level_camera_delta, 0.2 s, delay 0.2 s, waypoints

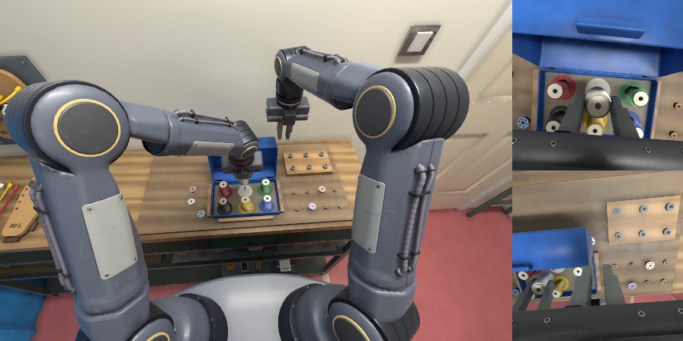R 85 495 504, 0 100 0, 100 0 7, 14. L -41 590 421, -3 97 26, 100 1 7, 32. Base. Head -4 53. Camera 715, 0 80 59, 100 0 0

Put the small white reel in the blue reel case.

R554568508500500500500 L501500500500500500468 B500501500 E501500
